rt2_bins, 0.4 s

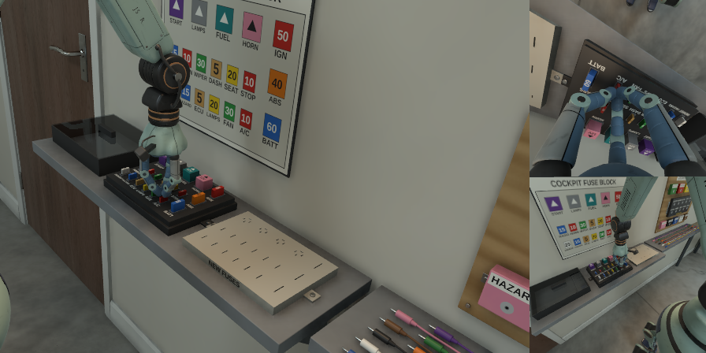R 397 -113 62, 0 0 -100, 27 96 0, 0, tips 0 -10 147, 6 1 147, -6 2 147. Base. Camera -297 -698 552, 80 40 -44, 49 -86 11

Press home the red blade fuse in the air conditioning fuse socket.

0 128 128 117 128 128 128 255 128 128 128 129 127 128 127 128 129 128 128 128
